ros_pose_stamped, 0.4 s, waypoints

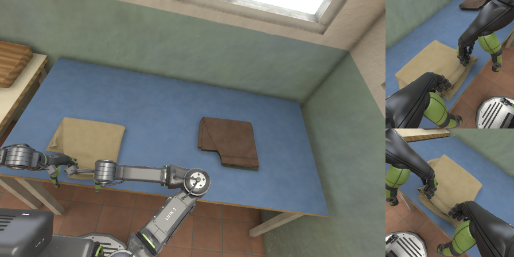R 345 -44 53, -27 14 -95, 95 22 -24, 72, tips 15 3 125, 21 91 125, 4 91 126, -13 91 122, -27 90 109. L 344 79 51, -29 -12 -95, -90 37 22, 72, tips 15 -3 125, 21 -90 126, 4 -90 125, -13 -91 122, -28 -92 108. Base. Camera 4 -277 983, 58 -11 -81, 6 -98 18
right_pose: {position: {x: 0.3451, y: -0.0445, z: 0.0529}, orientation: {x: -0.622, y: -0.768, z: 0.032, w: 0.150}}
right_gripper: {position: 0.0723}
right_thumb: {thumb_x: 0.0152, thumb_y: 0.0033, thumb_z: 0.1245}
right_index: {index_x: 0.0208, index_y: 0.0905, index_z: 0.1255}
right_middle: {middle_x: 0.0040, middle_y: 0.0906, middle_z: 0.1256}
right_ring: {ring_x: -0.0126, ring_y: 0.0908, ring_z: 0.1217}
right_little: {little_x: -0.0272, little_y: 0.0903, little_z: 0.1088}
left_pose: {position: {x: 0.3437, y: 0.0793, z: 0.0510}, orientation: {x: 0.558, y: -0.814, z: -0.032, w: 0.155}}
left_gripper: {position: 0.0723}
left_thumb: {thumb_x: 0.0147, thumb_y: -0.0028, thumb_z: 0.1246}
left_index: {index_x: 0.0211, index_y: -0.0901, index_z: 0.1256}
left_middle: {middle_x: 0.0040, middle_y: -0.0902, middle_z: 0.1250}
left_ring: {ring_x: -0.0125, ring_y: -0.0911, ring_z: 0.1216}
left_little: {little_x: -0.0276, little_y: -0.0923, little_z: 0.1081}
base: {forward: 0.0000, left: 0.0000, turn_left: 0.000}

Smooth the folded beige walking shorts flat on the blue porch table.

right_pose: {position: {x: 0.3422, y: -0.0448, z: 0.0308}, orientation: {x: -0.622, y: -0.768, z: 0.033, w: 0.150}}
right_gripper: {position: 0.0718}
right_thumb: {thumb_x: 0.0153, thumb_y: 0.0034, thumb_z: 0.1246}
right_index: {index_x: 0.0208, index_y: 0.0898, index_z: 0.1260}
right_middle: {middle_x: 0.0040, middle_y: 0.0907, middle_z: 0.1256}
right_ring: {ring_x: -0.0126, ring_y: 0.0905, ring_z: 0.1216}
right_little: {little_x: -0.0275, little_y: 0.0923, little_z: 0.1088}
left_pose: {position: {x: 0.3405, y: 0.0792, z: 0.0299}, orientation: {x: 0.558, y: -0.815, z: -0.032, w: 0.155}}
left_gripper: {position: 0.0725}
left_thumb: {thumb_x: 0.0147, thumb_y: -0.0024, thumb_z: 0.1239}
left_index: {index_x: 0.0208, index_y: -0.0900, index_z: 0.1259}
left_middle: {middle_x: 0.0039, middle_y: -0.0910, middle_z: 0.1256}
left_ring: {ring_x: -0.0125, ring_y: -0.0913, ring_z: 0.1212}
left_little: {little_x: -0.0275, little_y: -0.0926, little_z: 0.1081}
